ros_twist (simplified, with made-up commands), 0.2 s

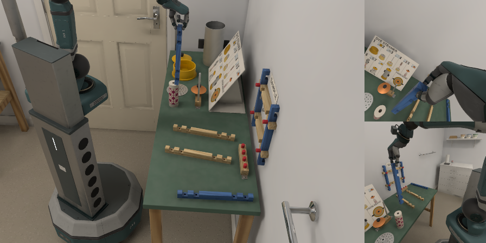R 338 -375 474, 12 6 -99, 40 -92 0, 7, tips 16 31 124, 16 62 126, 7 45 64. Base. Camera -800 -1091 1095, 65 39 -65, 53 -85 2

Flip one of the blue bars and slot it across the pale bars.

twist: {linear: {x: 0.004, y: 0.001, z: -0.002}, angular: {x: 0.00, y: 0.00, z: 0.00}}
gripper: {position: 0.000}
thumb: {thumb_x: 0.000, thumb_y: 0.000, thumb_z: 0.000}
index: {index_x: 0.000, index_y: 0.000, index_z: 0.000}
middle: {middle_x: 0.000, middle_y: 0.000, middle_z: 0.000}
cmd_vel: {linear: {x: 0.116, y: -0.002}, angular: {z: -0.21}}
